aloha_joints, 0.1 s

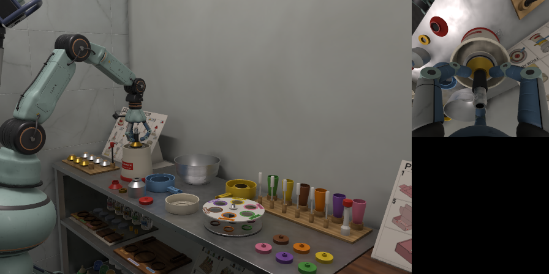R joints -9 20 94 -2 56 -10, 485 74 173, 0 0 -100, 94 34 0, 35, tips 0 -26 133, 22 13 132, -22 13 132. Torso joints 214. Base. Camera -517 -1433 567, 68 71 -20, 72 -69 1
[-0.153, 0.341, 1.642, -0.037, 0.984, -0.177, 0.25, 0.000, -0.026, 0.133, 0.022, 0.013, 0.132, -0.022, 0.013, 0.132, 0.214, 0.000, 0.000, 0.000]

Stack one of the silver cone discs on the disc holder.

[-0.154, 0.306, 1.603, -0.036, 1.058, -0.179, 0.25, 0.000, -0.026, 0.133, 0.022, 0.013, 0.133, -0.022, 0.013, 0.133, 0.214, 0.000, 0.000, 0.000]
